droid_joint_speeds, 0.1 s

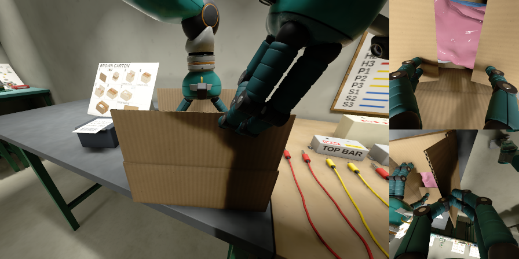R joints 112 63 -92 136 82 -53 -73, 358 -43 196, 23 34 -91, -97 13 -20, 0, tips 0 -4 143, 12 4 146, -12 3 146. L joints 108 27 -100 69 110 -68 -34, 524 -8 99, 0 -4 -100, 5 100 -4, 123, tips 0 71 146, 12 -69 147, -12 -70 147. Torso joints 474. Base. Head 2 25. Camera 199 3 258, 90 3 -43, 3 -100 0

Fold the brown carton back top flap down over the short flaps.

[-0.05, -0.09, -0.07, 0.05, -0.57, -0.10, 0.40, 1.00, 0.000, 0.023, -0.010, 0.000, -0.013, -0.016, 0.000, -0.016, -0.008, -0.02, -0.02, 0.00, -0.03, 0.00, 0.00, -0.01, 0.03, 0.000, 0.000, 0.000, 0.000, -0.011, -0.004, 0.000, 0.000, 0.000, 0.003, 0.000, 0.000, 0.00, 0.00, 0.00]
